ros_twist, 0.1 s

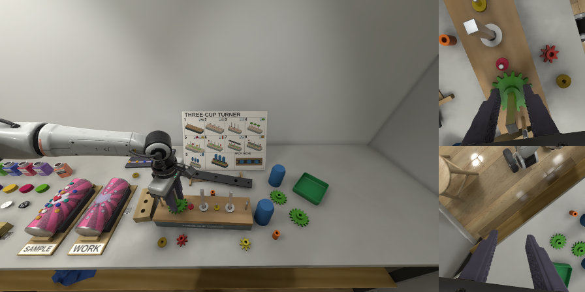R 267 -350 328, 0 0 -100, 61 79 0, 45. L 417 214 87, 0 0 -100, -100 7 0, 37. Base. Head 10 38. Camera 155 14 572, 78 13 -61, 17 -99 0

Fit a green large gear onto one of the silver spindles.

right_twist: {linear: {x: 0.009, y: 0.002, z: -0.011}, angular: {x: 0.00, y: 0.00, z: 0.00}}
right_gripper: {position: 0.040}
left_twist: {linear: {x: 0.001, y: 0.000, z: 0.009}, angular: {x: 0.00, y: 0.00, z: 0.00}}
left_gripper: {position: 0.037}
cmd_vel: {linear: {x: 0.000, y: 0.000}, angular: {z: 0.00}}
head: {pan: 0.00, tilt: 0.00}
